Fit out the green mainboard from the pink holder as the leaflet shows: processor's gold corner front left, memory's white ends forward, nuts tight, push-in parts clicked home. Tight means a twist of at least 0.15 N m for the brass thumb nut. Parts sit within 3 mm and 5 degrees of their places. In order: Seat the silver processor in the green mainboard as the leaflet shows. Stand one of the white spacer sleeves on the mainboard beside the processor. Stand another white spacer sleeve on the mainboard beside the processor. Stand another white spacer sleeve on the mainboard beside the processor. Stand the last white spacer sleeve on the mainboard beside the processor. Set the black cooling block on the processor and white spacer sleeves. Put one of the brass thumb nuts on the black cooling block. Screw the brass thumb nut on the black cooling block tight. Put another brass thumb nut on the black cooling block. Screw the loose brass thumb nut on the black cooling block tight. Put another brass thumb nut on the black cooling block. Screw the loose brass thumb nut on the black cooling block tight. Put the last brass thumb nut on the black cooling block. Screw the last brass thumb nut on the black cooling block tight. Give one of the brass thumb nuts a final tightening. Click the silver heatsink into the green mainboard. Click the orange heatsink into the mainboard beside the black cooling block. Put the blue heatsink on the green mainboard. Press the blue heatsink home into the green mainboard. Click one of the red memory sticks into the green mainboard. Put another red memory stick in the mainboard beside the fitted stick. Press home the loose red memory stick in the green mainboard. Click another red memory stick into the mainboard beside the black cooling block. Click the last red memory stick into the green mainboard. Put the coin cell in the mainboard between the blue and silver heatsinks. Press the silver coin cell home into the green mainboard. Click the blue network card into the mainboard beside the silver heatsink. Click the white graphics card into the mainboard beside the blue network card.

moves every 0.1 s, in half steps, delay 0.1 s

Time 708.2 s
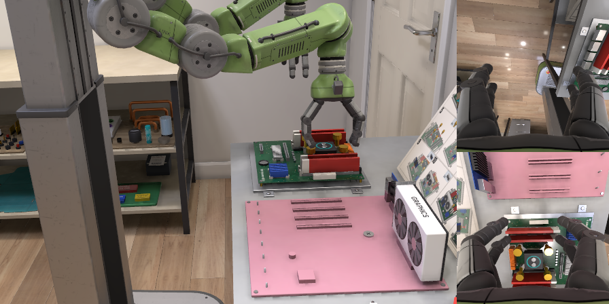C524 R554620529500597476400500499077t518454647i518547647m482547647r482453647e482564515 L544607632500600500506500400126t518574647i518426647m482426647r482574647e476572608

R478420464503516500500t500503500i500488500m500488500r500512500
R468444450504520502500t500505500i500488500m500488500r500512500e478468476 Le503502500
R462468440504522502500t500509500i500488500m500488500r500512500
R454498426504528502500t500512500i500488500m500488500r500512500
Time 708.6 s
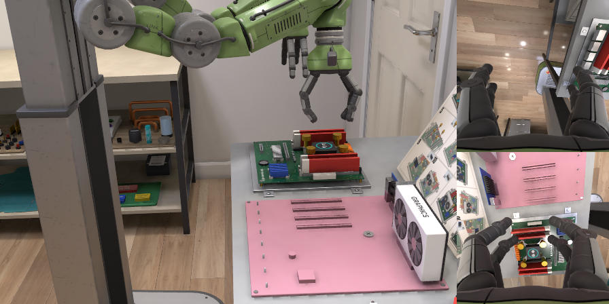C524 R549604523499598478400501509057t518459647i518532647m482533647r482467647e478558512 L544607632500600500506500400126t518574647i518426647m482426647r482574647e476572608

R453522413504532502500t500512500i500488500m500488500r500512500
R464536405503536500500t500512500i500495500m500495500r500505500
R482540403504536499500t500512500i500495500m500495500r500505500
R506538405506536497500t500507498i500488496m500488496r500512496
